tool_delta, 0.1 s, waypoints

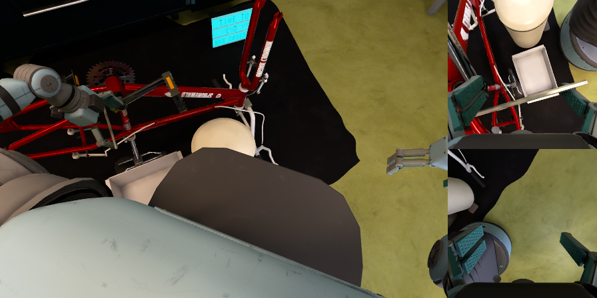R 475 563 196, 0 100 0, 94 0 -35, 120. L -312 599 362, 27 95 13, 11 10 -99, 120. Camera 1192, 0 90 43, 100 0 0

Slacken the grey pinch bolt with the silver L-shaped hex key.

R501500500500500500501 L519486500501503460500
